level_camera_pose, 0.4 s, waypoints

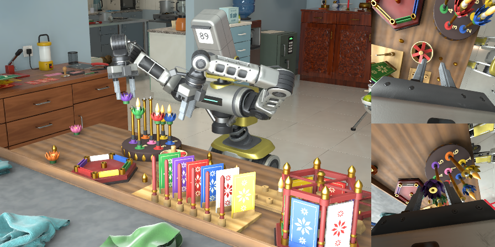R -238 451 1903, 11 98 -17, 84 0 54, 52. L -3 469 1678, -25 95 18, 60 0 80, 32. Base. Camera 680, 0 29 96, 100 1 0
R441613726511598483584500554052 L499617670475595518560500580032 B500500500

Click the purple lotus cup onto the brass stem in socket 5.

R447612724510598482587500550042 L517626655474594522565500576032
